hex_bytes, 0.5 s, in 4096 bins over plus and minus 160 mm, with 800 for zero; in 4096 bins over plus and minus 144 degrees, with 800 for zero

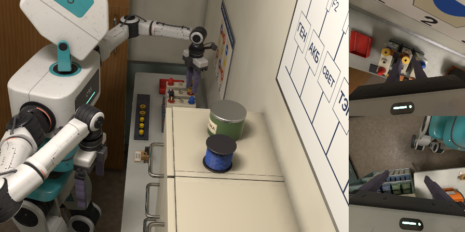R -158 966 937, 0 100 0, 23 0 97, 128. L 177 1065 1692, 0 100 -1, 53 -1 -85, 36. Base. Camera 1253, 5 59 81, 100 -9 0

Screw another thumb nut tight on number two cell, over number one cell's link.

8008008008008008000008088007EC8007FC4B6B73800800800
